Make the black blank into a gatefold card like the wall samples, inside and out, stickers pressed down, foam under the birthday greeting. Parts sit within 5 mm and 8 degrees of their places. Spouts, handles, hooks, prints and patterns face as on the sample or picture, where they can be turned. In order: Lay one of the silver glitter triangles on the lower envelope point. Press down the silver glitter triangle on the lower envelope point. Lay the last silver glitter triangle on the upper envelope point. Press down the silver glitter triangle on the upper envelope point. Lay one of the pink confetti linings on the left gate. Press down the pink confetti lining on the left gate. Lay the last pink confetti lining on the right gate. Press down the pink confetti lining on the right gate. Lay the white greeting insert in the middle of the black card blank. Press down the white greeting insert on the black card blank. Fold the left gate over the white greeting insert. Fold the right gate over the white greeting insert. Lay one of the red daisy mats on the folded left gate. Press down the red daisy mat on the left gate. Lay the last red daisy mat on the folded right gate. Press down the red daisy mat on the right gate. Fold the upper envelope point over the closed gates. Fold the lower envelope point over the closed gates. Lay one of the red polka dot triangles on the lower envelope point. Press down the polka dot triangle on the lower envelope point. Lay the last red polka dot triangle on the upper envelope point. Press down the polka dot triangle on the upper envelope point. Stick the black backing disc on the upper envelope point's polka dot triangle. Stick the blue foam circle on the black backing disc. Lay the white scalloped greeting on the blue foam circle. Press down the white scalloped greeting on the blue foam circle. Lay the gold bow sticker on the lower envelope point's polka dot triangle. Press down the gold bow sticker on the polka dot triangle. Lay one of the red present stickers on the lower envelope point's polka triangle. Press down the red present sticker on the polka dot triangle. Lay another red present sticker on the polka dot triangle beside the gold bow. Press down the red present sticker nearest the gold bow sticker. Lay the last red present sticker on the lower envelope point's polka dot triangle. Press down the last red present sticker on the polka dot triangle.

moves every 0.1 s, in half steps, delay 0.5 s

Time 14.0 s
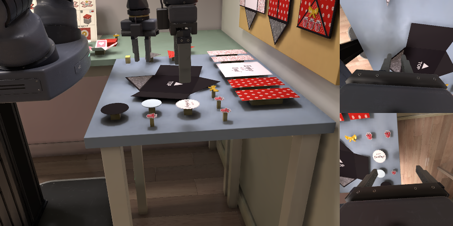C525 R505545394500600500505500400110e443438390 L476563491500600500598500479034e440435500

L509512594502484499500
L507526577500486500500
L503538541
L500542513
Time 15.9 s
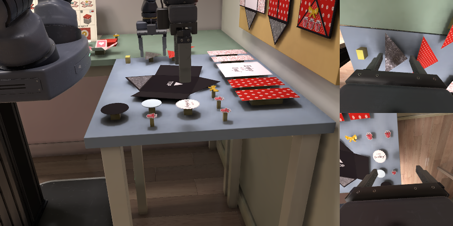C525 R505545394500600500505500400110e443438390 L482572535500600499600500505076e454440528

hold
hold
hold
hold
L498498501
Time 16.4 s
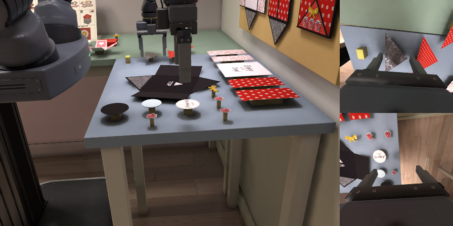C525 R505545394500600500505500400110e443438390 L482572535500600499600500506073e453440528

L498494501
L500480500
L499460498
L510456479499504498500
L530466447500508496500
L545482424500508496500
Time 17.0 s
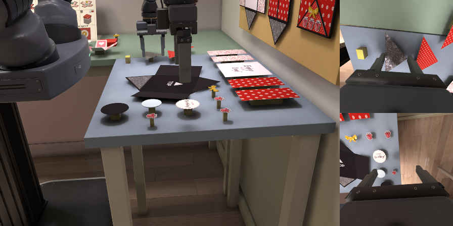C525 R505545394500600500505500400110e443438390 L482572535500600499600500506063e454440528

L552494411499510494500
L554498411498510492500
L554498411498510492500
L552498411499510494500
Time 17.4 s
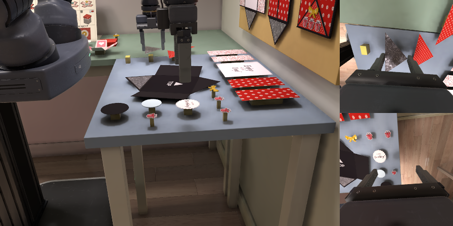C525 R505545394500600500505500400110e443438390 L483565533501600499600499505063e448436526

L552500411499512494500
L552500411498512492500
L552498411498510492500
L552498411498510492500
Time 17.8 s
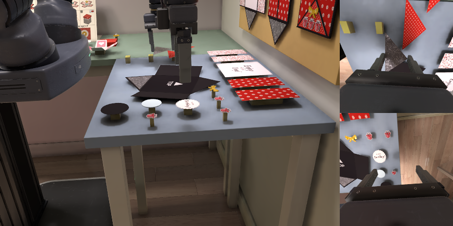C525 R505545394500600500505500400110e443438390 L494563515505600499600495498063e449438514

L554498411498510492500
L552498411500510491500
L552498411501512493500
L545508424499510494500
